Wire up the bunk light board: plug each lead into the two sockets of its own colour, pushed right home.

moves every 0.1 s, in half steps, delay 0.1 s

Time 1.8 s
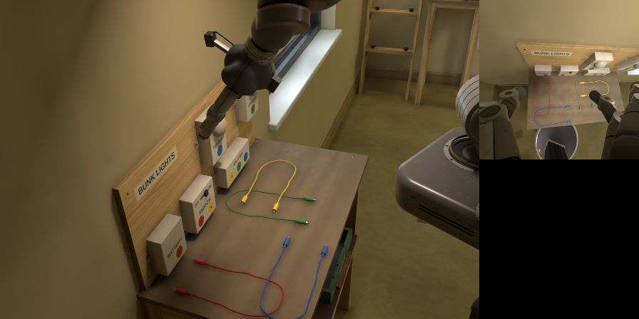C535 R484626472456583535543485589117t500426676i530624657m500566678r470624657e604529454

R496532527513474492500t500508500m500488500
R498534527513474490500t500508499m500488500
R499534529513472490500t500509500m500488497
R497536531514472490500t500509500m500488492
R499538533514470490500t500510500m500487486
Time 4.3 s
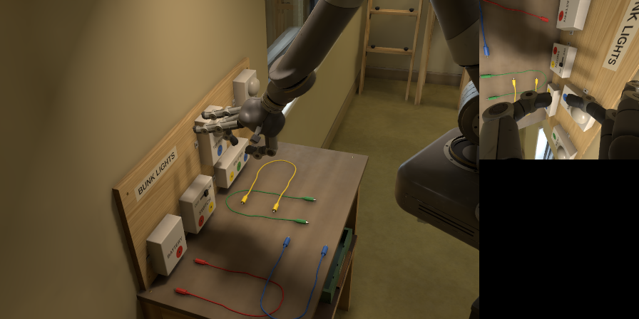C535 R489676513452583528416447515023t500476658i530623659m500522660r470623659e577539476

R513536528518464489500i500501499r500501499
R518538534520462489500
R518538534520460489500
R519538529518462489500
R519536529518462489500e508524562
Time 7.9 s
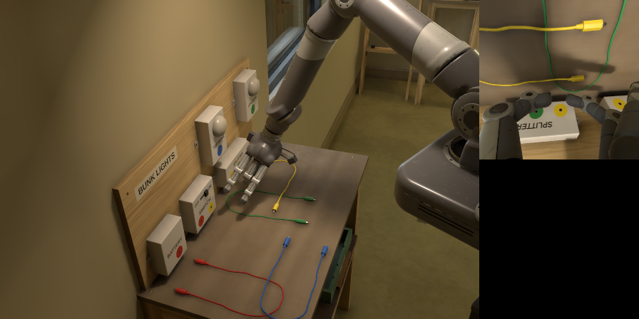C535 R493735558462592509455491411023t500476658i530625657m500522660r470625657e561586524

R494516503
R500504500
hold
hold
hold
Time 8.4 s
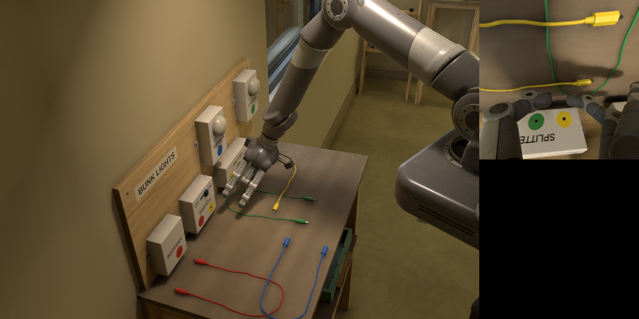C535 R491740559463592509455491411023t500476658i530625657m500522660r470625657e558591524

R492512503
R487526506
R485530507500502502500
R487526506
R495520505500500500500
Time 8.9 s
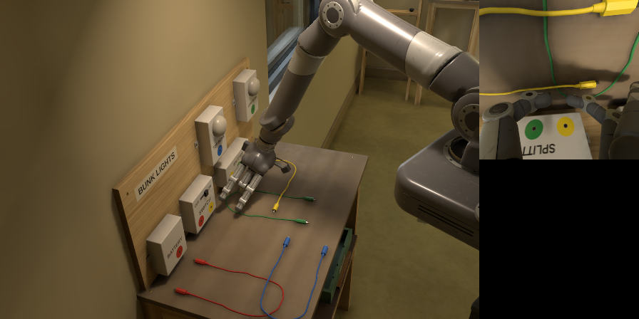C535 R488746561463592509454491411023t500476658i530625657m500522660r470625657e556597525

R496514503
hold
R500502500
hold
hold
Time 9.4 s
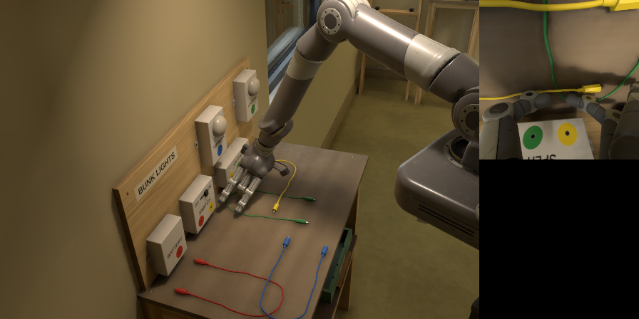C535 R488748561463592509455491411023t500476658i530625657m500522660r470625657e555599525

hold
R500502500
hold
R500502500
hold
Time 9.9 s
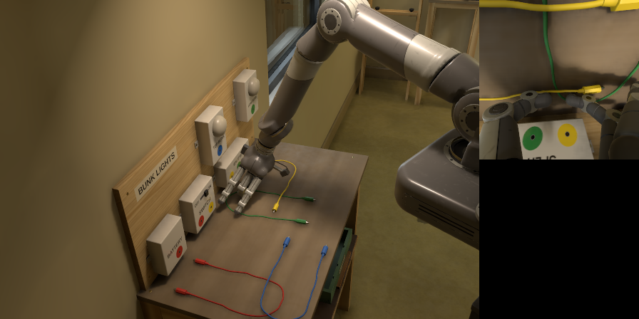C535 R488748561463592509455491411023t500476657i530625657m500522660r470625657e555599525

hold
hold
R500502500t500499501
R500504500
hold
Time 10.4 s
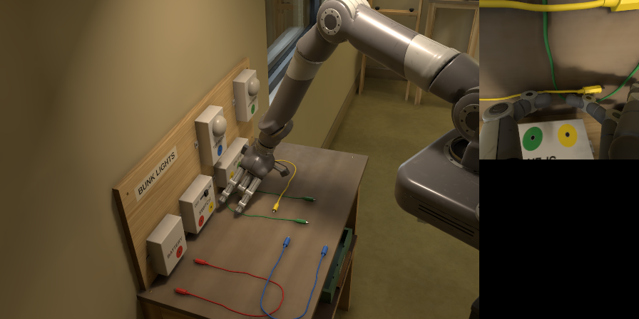C535 R488748561463592509455491411023t500476657i530625657m500522660r470625657e555599525

hold
R515502493
R532502487
R544502483
R545502480
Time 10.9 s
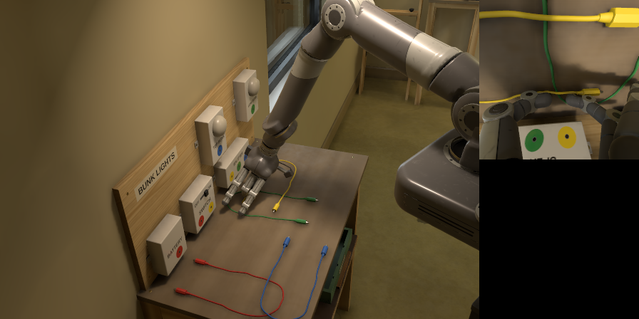C535 R493748559463592510455491411023t500476658i530625657m500522660r470625657e560597529

R540502483t500499501
R531502489
R512500496500500500500
R492492503
R481466507
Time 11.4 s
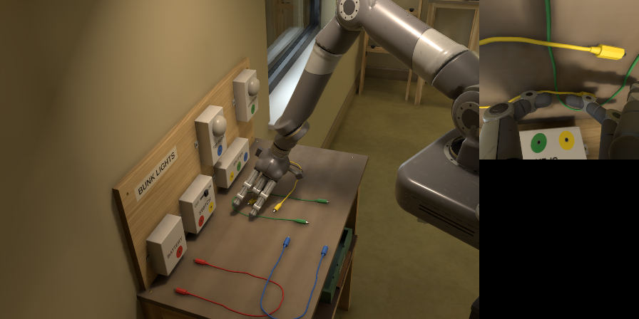C535 R498747557463592510455491411023t500476658i530625657m500522660r470625657e566596533

R477444510
R487458504
Rt500500499
hold
hold
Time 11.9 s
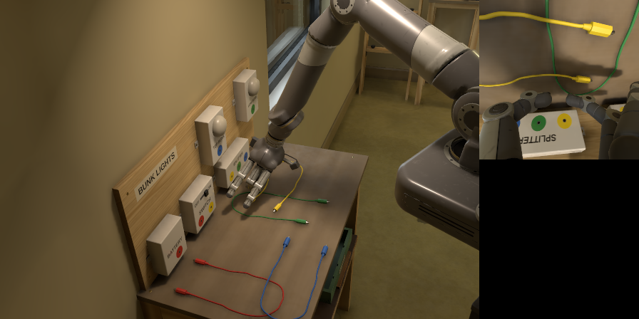C535 R495740558463592510455491411024t500475658i530625657m500522660r470625657e562589527

R500474500500498500500
R500452498500492502500e515462491
R501456494501472506500e541474516
R505476491503450508500e554498536
R505492493502442510500e549516539
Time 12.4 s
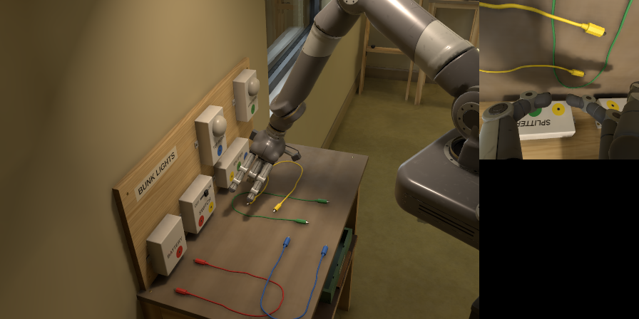C535 R496731557458591503475491404024t500475658i530625657m500522660r470625657e569584529

R502504489500440510500
R500508488500438512500e525536530
R500510490498438512500
R503510491496440511500e501544520
R505510491493440509500e490546514
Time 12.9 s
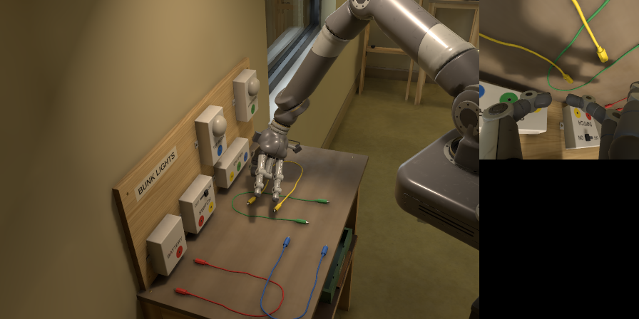C535 R496733553456586476534491406024t500475658i530625657m500522660r470625657e575594537

R502510489493440509500e486552510
R500510488493442509500e474556504
R500514490493450507500e474556500
R498520490495458505500
R498528488496474503500
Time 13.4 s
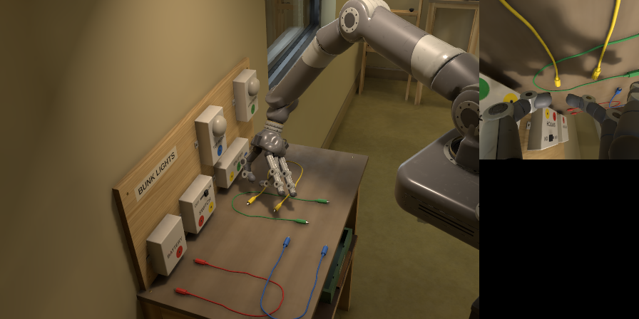C535 R497736550467582452573490433024t500475658i530625657m500522660r470625657e570605538

R494530491498490502500
R497520494
hold
hold
hold
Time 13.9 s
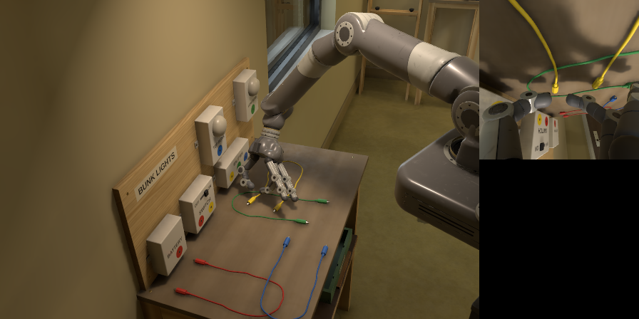C535 R496741548470581449579491439024t500475658i530625657m500522660r470625657e567614538

R491512493
R484524488
R486528490500500498500
R493526495
R500520498
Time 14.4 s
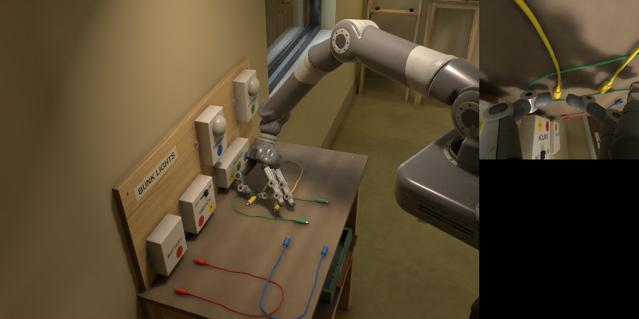C535 R493746547471581448579490439024t500475658i530625657m500522660r470625657e564619537

R500514500
R500506502
Rt500500501
hold
hold
R500498498
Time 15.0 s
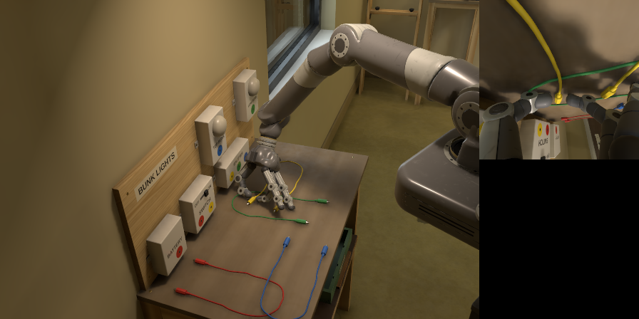C535 R493748547470581449579490439022t500477657i530625657m500522660r470625657e564620537

R497494494
R495496493t500499501
R497500494
R499504496
R500504500
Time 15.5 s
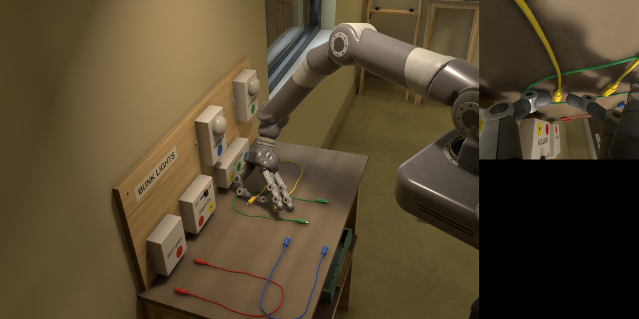C535 R493748545471581449579490439023t500476658i530625657m500522660r470625657e564620536

hold
Rt500500499
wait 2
Rt500504501m500495500
Rt500504501
Rt500504501m500495500
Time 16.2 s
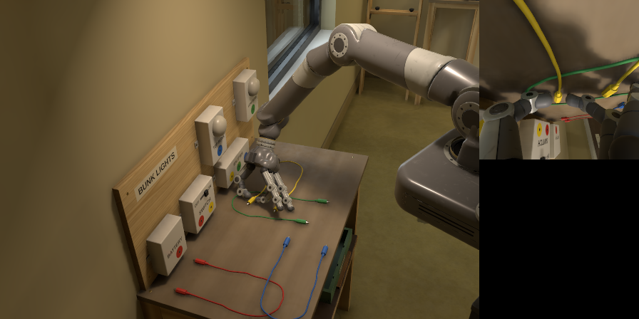C535 R493748546471581449579490439017t500478658i530625657m500519660r470625657e564620536

Rt500504500m500495500
Rm500495500
Rt500503500m500495500
Rt500504500m500495500
Rt500502498i500499501m500495497r500499501
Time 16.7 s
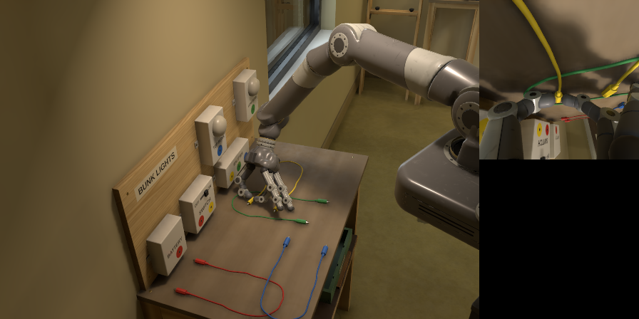C535 R493748546471581449579490439009t500482658i530625657m500513661r470625657e564620536

Rt500509494i500496504m500484489r500496504
Rt500515490i500493506m500474481r500493506
R508496497t500514492i500491507m500478485r500491507
R521486491t500513492i500489508r500490507
R536476484500502500500t500515490i500491507m500476483r500494505
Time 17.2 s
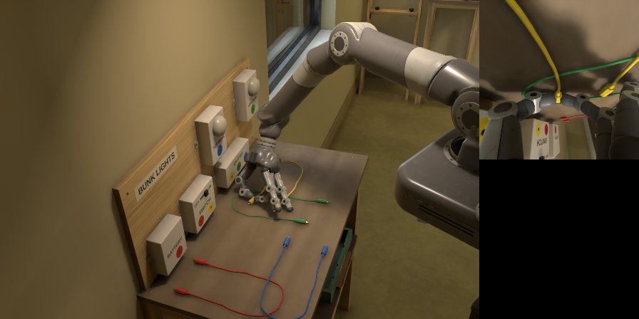C535 R495747545471581449579489439007t500483658i530613666m500512660r470611668e564617537

R551464479500508500500t500517489i500496503m500474481r500498501e536432512
R546462486497522496500t500516489i500499500e542432511
R524470500492540491500t500513492i500499501m500478486r500498501e534450507
R504482512490554489500t500515490m500476483r500494503
R495486517490558489500t500516489i500496502m500473481r500493504
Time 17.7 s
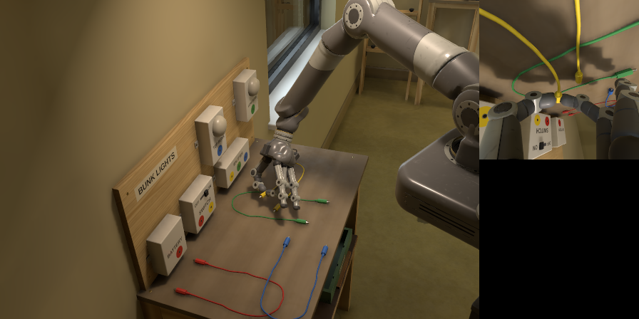C535 R503739543462581455557483420007t500483658i530608670m500512660r470606671e573602539

R497486517488558490500t500517488i500498501m500472479r500494503
R499486516487558492500t500520488i500498501m500470479r500495503
R497486517487558494500i500497502r500496502
R497486517487556496500r500497501e538482510
R497486517486556498500
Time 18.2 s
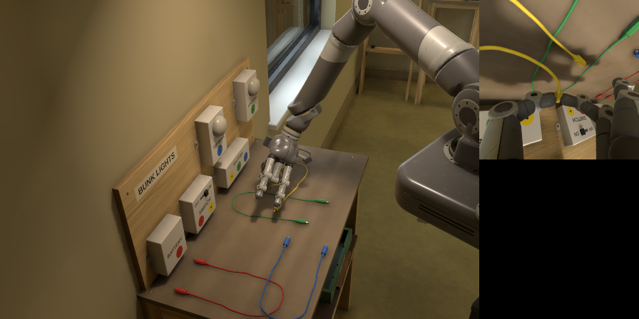C535 R501735548447580472505469405006t500483658i530603673m500512661r470598675e580595540

R497486517486556500500t500519487i500500499m500470477r500498501
R487494518488550500500i500501499r500497501
R469508521490538502500i500499500
R461518521494524501500i500496502
R467518520498512500500
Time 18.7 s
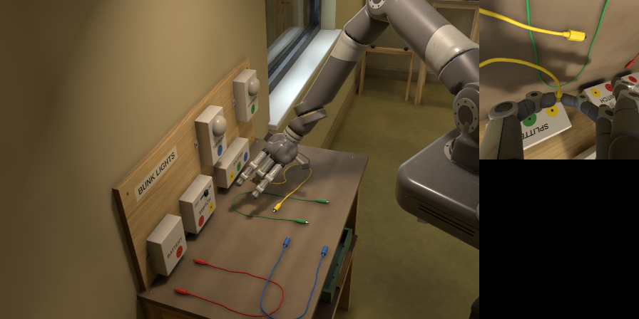C535 R497735553438577486468459414006t500483658i530602673m500512661r470594676e587596542

R477512510
R490506504t500518488i500497501m500471479
Rt500515490i500496502m500476483r500497501
Rt500511493i500494503m500481488r500494503
Rt500509494i500495502m500484490r500496502
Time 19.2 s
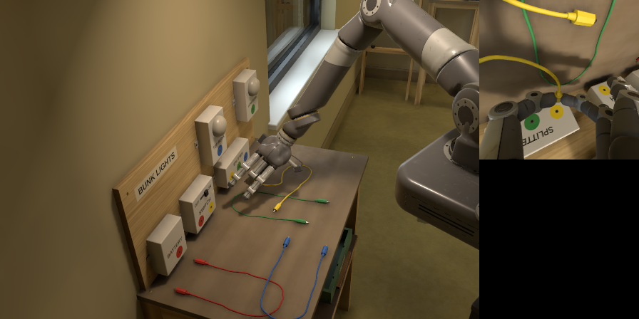C535 R493737556438577488465459416006t500483658i530595677m500512661r470592677e584600543

Ri500498500r500500501
Rr500503499
hold
hold
R482492511i500502499r500502499
R463486522500498500500
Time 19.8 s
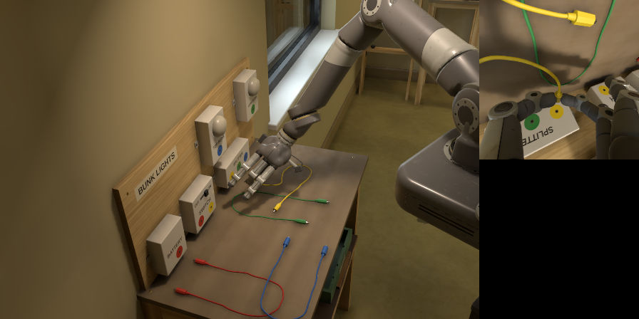C535 R491736557437577488465459416006t500483658i530593677m500512661r470593677e582600542

R459490521
R464494516
R478496512
R491500506
R494500501
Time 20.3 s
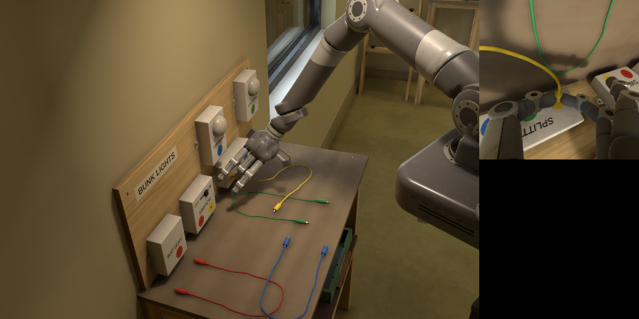C535 R483735560438577487466459415006t500483658i530594676m500512661r470594677e574600539

R494500503
R494500503
R494500503
R492498503t500510494m500483490
R492498503t500512492m500480487r500501499
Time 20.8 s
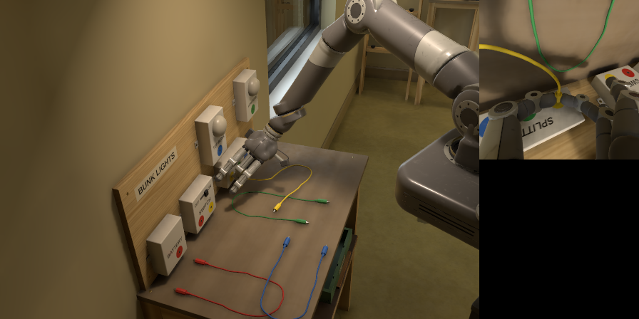C535 R482735561438577487466459415006t500483658i530594676m500512661r470594677e573601538

Rt500514491m500477485
R494500503t500516490m500475483
Rt500518488m500472480
Rt500519487m500470477
hold
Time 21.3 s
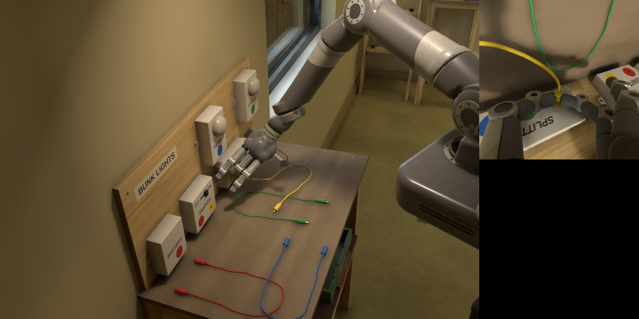C535 R482735561438577488466459415006t500483658i530594676m500512661r470595676e572601538

hold
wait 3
R498500500t500511493m500482489
Rt500501499m500498499
R500500498t500499500m500501500
R500502498t500497500m500503500
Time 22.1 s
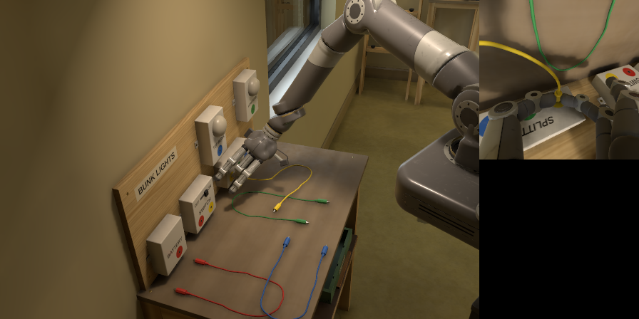C535 R482735561438577488466459415006t500483658i530594676m500512661r470595676e573601538

R501508496t500495500m500504500
R505514495500500498500t500492500i500509496m500509500r500509496
R505514495t500495500i500516491r500516491
R503512495i500517491r500517490
Ri500516490r500516489
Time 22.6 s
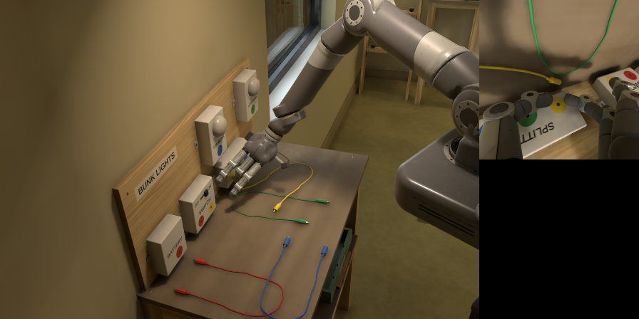C535 R483738560438578487466459415021t500476658i530605671m500521661r470606670e572603539

R502502498i500513491r500513491
Ri500511491r500510493e505502503
Rm500500499r500507495
hold
R502498502500498500500i500502498
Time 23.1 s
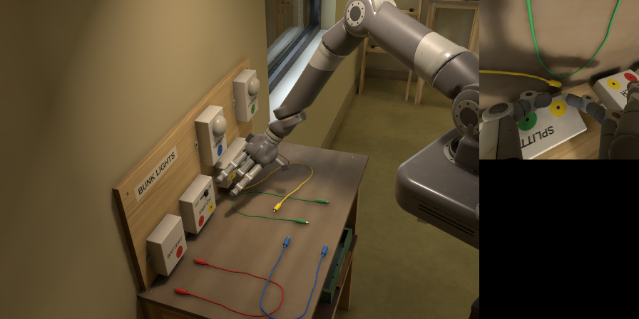C535 R483738560438578487466459415023t500475658i530623658m500522660r470624658e573603539

R509496507502488498500r500501499
R518494511505476493500
R530494519511460490500r500502498
R539492526516448487500
R545494529518442487500
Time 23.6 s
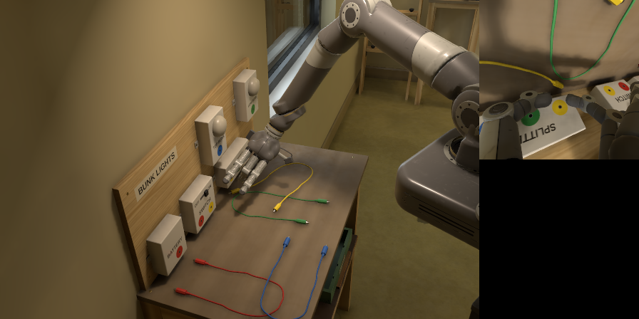C535 R487737562445581480481464409023t500476658i530624657m500522660r470623659e569602537

R545494529520442489500e487506494
R546494531521442492500r500503497
R543494529521444494500
R536502524517452495500
R527510518515462495500
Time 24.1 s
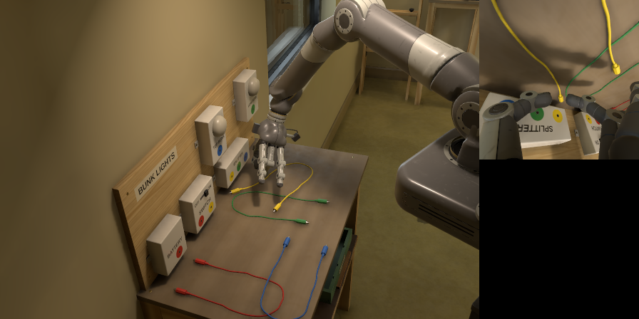C535 R500736570466590472531483406023t500476658i530624657m500522660r470623659e566603535

R513522508510476498500
R500528500504490499500
R497520496
hold
hold
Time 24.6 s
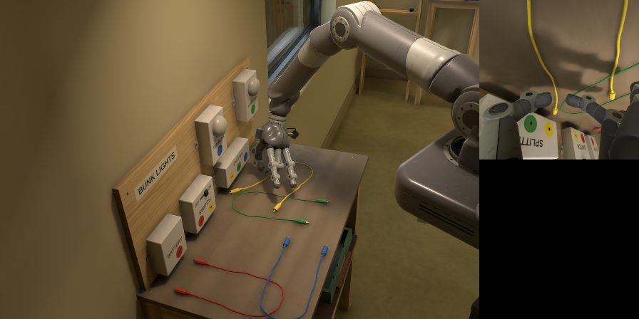C535 R503741572473592473549489414023t500476658i530624657m500522660r470622659e564607535

hold
hold
R492514499
R484526499500500502500
R483528497
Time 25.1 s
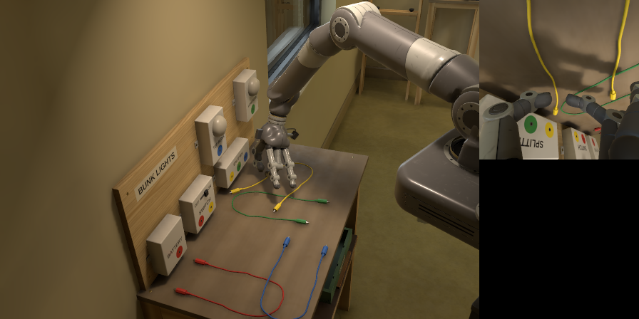C535 R502743572473592473549489413023t500476658i530624657m500522660r470622659e563610535

R487524496
R493518495
R498516498
hold
R500502500
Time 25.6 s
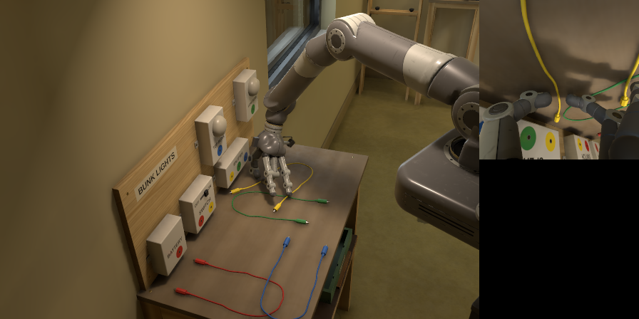C535 R500748571472592473549490413023t500476658i530624657m500522660r470622659e561614534

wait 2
Rt500504500m500495500r500502498
hold
Rt500504500m500495500
Rt500503500m500495500r500503497
Rt500503500m500495500
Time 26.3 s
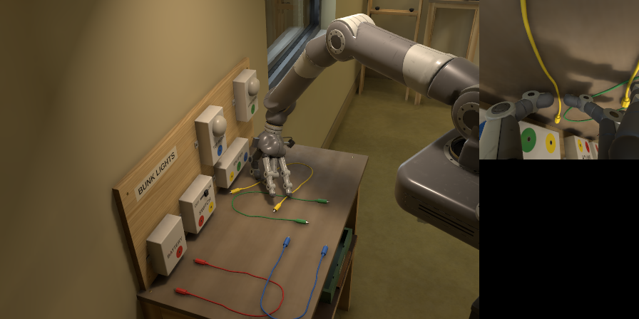C535 R500748571472592473549490413014t500480657i530624657m500517660r470621660e561614534

Rt500503500m500495500
Rt500504500m500495500
Rt500504500m500495500
Rt500504500m500495500
Rt500504500
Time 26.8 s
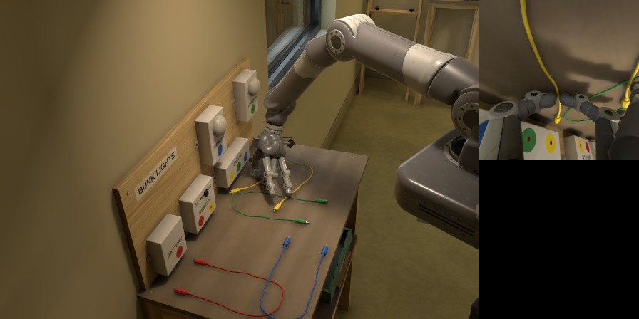C535 R500748571472592473549490413002t500484658i530624657m500509660r470621660e561614534

R509500505t500504500
R522500511t500504500
R535500517t500505500e525496516
R541500518t500504497i500498502m500492495r500502498
R544500519t500510493i500496504m500481488r500499500
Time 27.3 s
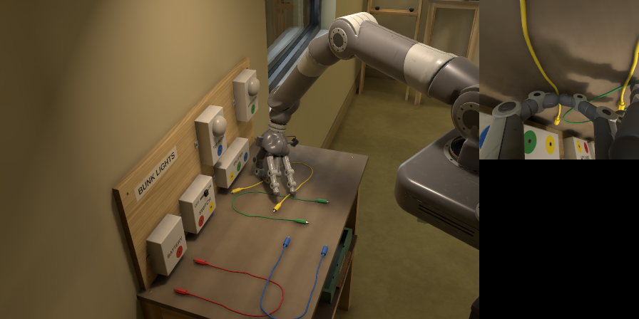C535 R505748574472592473549490413000t500489658i530624657m500508661r470621660e566613537

R541500518t500516488i500493506m500472479r500496503
R544500519t500515490i500492506m500474481r500494504
R544500519t500516489i500492506m500473480r500495503
R541502518i500492506r500497502
R533502513t500517488i500492505m500472479
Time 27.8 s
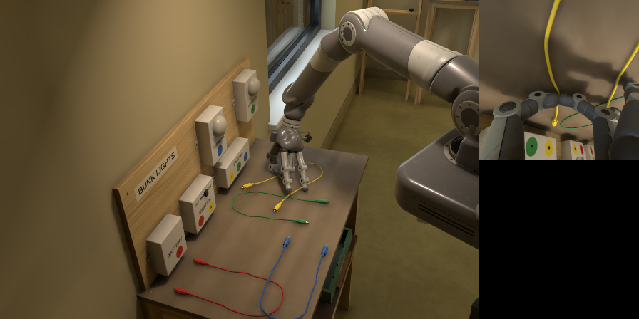C535 R517748579472592473549490413000t500489658i530615665m500507661r470607671e572612540

R522502509t500518487i500492505m500471477r500502499
R511502504i500492505m500470476
R502502502t500519487i500492505
Ri500492505r500501499
Ri500492505
